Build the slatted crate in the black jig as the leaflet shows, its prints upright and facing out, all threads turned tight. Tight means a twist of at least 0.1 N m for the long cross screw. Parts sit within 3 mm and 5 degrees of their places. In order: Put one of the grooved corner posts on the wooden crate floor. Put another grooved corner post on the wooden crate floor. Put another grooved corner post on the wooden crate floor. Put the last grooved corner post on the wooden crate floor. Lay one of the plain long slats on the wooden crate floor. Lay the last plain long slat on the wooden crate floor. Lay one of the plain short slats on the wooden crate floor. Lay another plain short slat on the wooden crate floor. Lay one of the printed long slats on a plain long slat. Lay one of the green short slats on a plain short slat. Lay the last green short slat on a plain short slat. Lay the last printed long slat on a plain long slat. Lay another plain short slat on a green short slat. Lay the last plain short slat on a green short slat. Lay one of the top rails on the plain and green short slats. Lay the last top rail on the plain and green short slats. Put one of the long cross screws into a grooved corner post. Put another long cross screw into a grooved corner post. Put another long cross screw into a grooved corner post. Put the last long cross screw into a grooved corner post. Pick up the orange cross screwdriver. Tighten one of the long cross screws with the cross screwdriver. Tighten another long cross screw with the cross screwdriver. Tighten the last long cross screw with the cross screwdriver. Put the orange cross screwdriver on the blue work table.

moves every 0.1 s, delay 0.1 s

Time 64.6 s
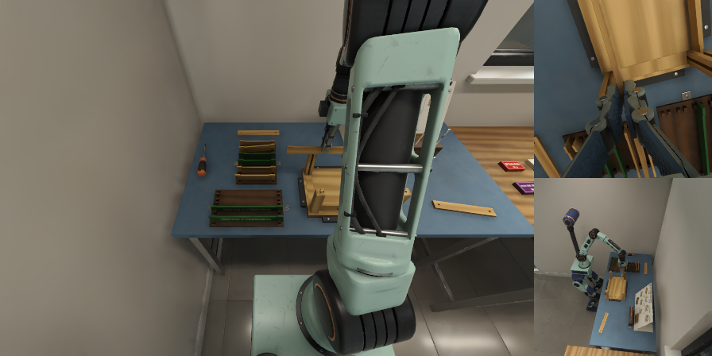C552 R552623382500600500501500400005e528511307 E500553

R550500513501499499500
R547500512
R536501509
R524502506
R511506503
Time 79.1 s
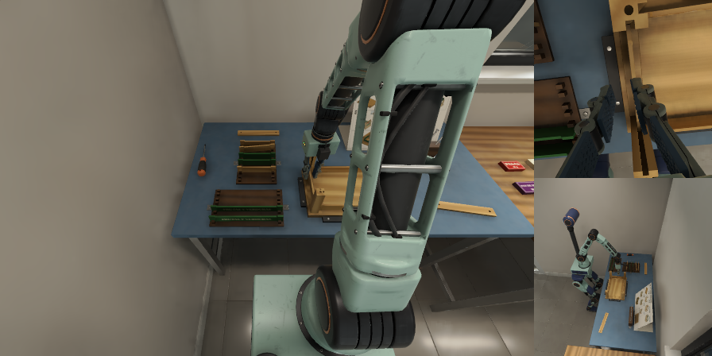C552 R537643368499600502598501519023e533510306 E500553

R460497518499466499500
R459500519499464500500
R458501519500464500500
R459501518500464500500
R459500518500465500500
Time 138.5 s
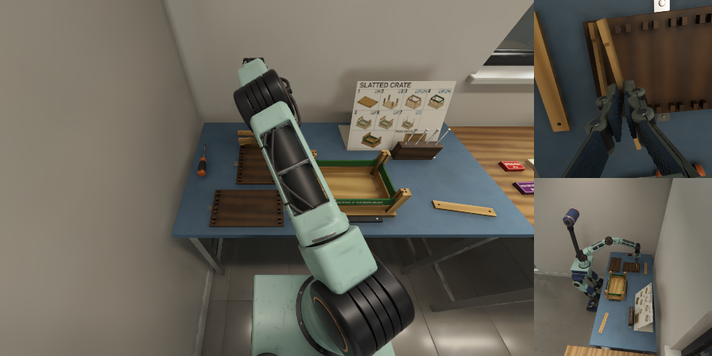C552 R488643421500600502518502402005e498554336 E500553

R512467487499484500500
R514473486499485500500
R516476483499484499500
R519477480499482499500
R521479478499481500500
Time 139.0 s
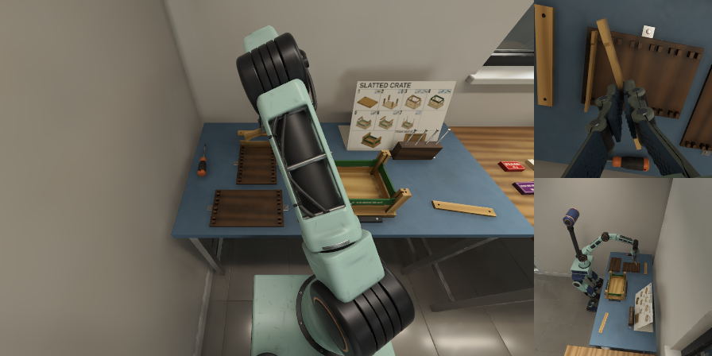C552 R496627413500600501547501412005e502538328 E500553

R524482477499481500500
R525485475499481499500
R524487474499481499500
R525490474499481500500
R526492474499481500500
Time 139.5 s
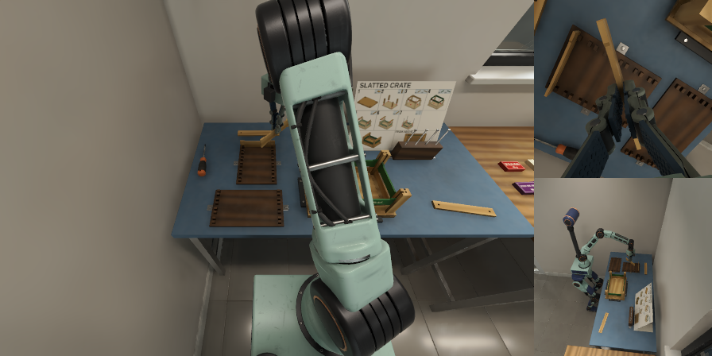C552 R509619400500600501575501434005e509522317 E500553

R526494473499481500500
R526495472499481499500
R527496473500481499500
R526497474500481500500
R525498475499482500500
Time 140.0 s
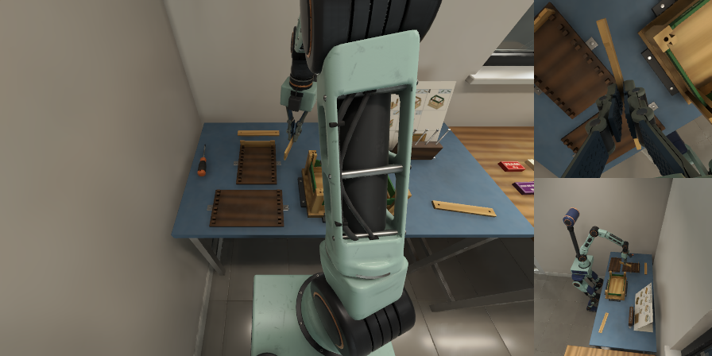C552 R523616386500600501594501465005e518512306 E500553

R525500474499482499500
R528503471499483499500
R531506469499484500500
R528514472500488500500
R522521477500492499500
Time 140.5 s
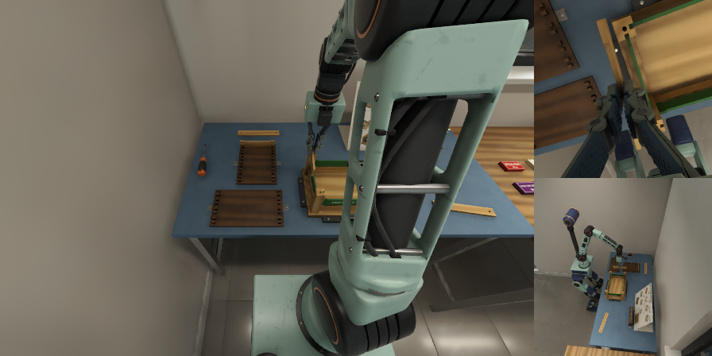C552 R538618371500600500600500496005e527505295 E500553

R512521487
R504517496
R500510500
R500503500500500500500
R500499500
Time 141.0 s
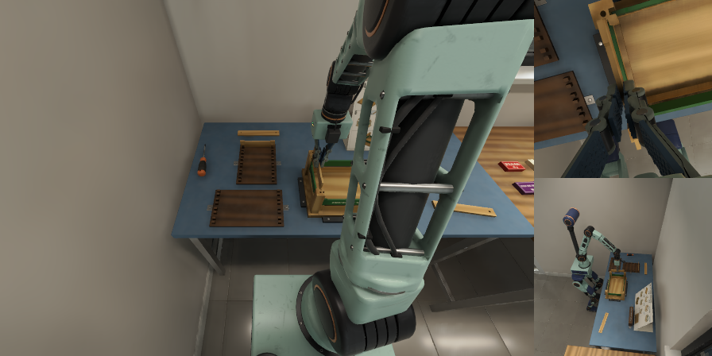C553 R543626366501600500600499501005e529505295 E500553

hold
hold
hold
R500500500499500500500
R500500500497499500500
R500500500496499500500
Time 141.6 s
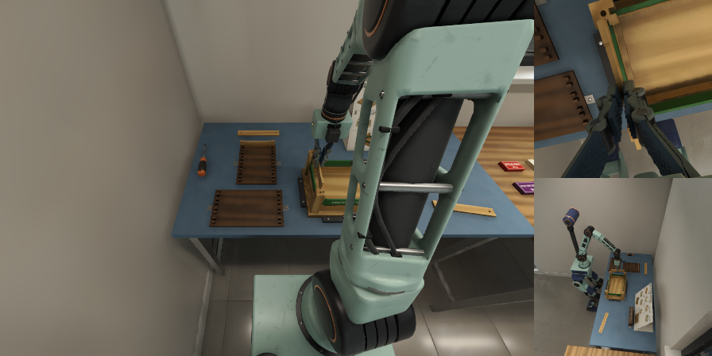C552 R543626366500600499600500501005e528505296 E500553

R500500500496500500500
hold
hold
R500503500
R500506500
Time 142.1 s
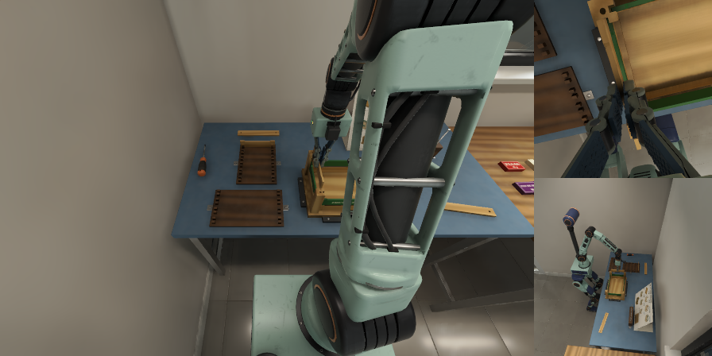C552 R543626366501600495600500502005e528507299 E500553

R500507500
R500506499
R500509499
R500512500
R500509501
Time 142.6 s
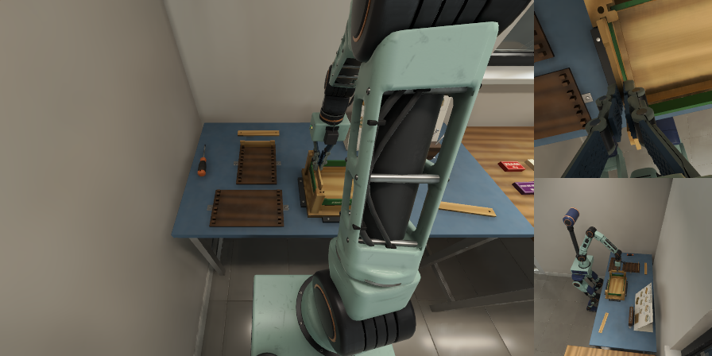C552 R543631366501600495600500502005e528508300 E500553

R500503500
hold
hold
R500506500
R500513500499500500500
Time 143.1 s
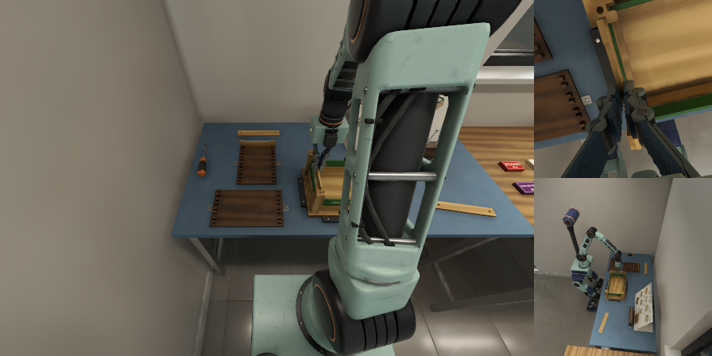C552 R543632366500600495600500502005e528508302 E500553

R500516500
R500513500
R500508500
hold
R500501500500500500500
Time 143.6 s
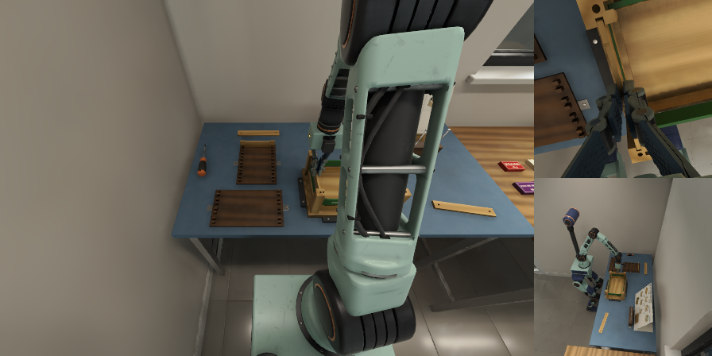C552 R543638366500600493600500502005e527511306 E500553

hold
hold
R500500500500500500514
hold
hold
hold
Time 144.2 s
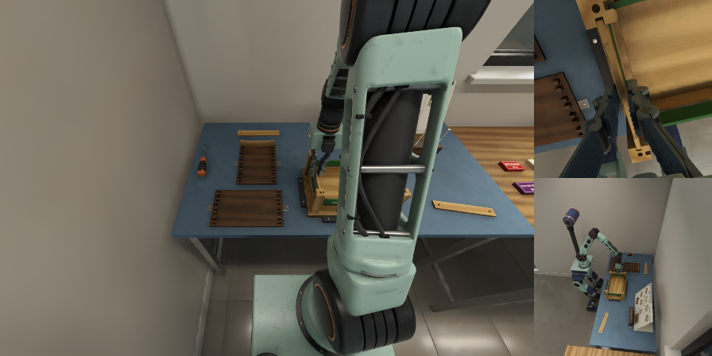C552 R543638366500600493600500502018e527511306 E500553

R499497500
R499488500
R498477502501498500503
R494466505501493500500
R486464510500486500500
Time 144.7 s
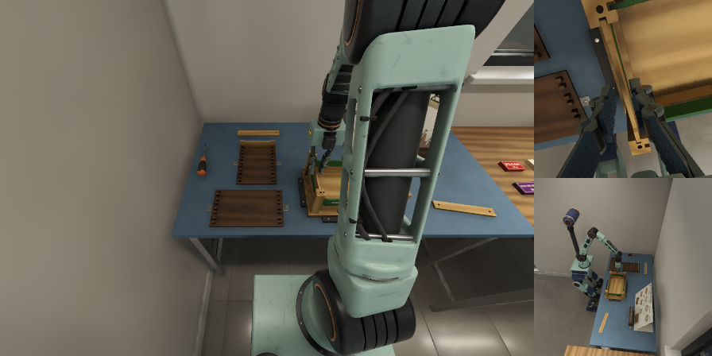C552 R542633366501600494600500503021e528509303 E500553

R474472518500478499500
R466485524501472499500
R460495528501467500500e487508512
R460501529501465501500
R460505529502464501500
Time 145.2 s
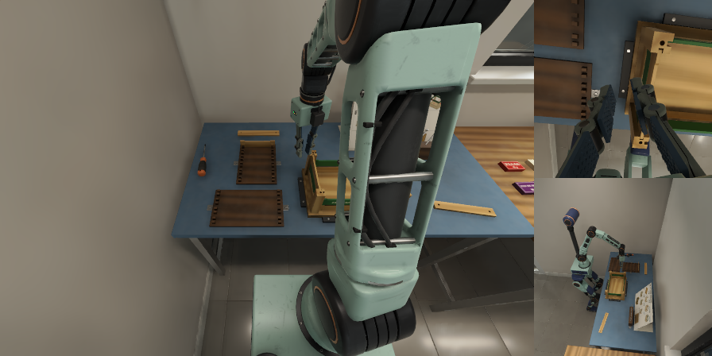C552 R528621376504600496590498544023e524509302 E500553

R461508528502465501500
R461511527502465501500
R463516527502465501500
R465522525502465502500
R470528521502469502500
